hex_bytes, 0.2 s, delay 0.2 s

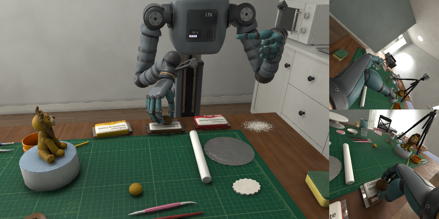R 5 430 799, 15 95 -28, -64 -13 -76, 38, tips 15 17 125, 21 70 126, 4 71 126, -12 64 122, -28 66 109. L 256 161 780, -94 -1 -35, -35 -2 94, 96, tips 15 12 123, 21 -106 124, 4 -106 125, -13 -107 122, -28 -104 102. Camera 478, 0 44 90, 100 -1 0

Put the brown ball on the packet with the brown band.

83F8417468008008009627FE7C180480285B8077FF84D7FF80086080D7FF85480D800800800800800800000800800800800800800800800800800800800800800800
